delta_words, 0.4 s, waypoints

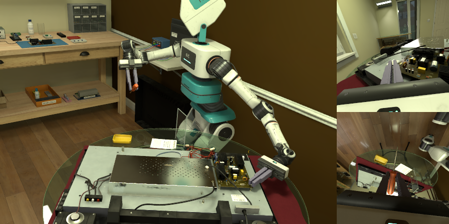R -160 639 1693, 20 82 -54, 93 0 36, 26. L 402 787 1062, -76 12 -64, -65 0 76, 5. Base. Camera 888, 3 42 91, 100 -6 0

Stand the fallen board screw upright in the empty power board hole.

R right 0 tipaway 0 close 25 L right 1 down 2 tipaway 0 close 5 B500500500
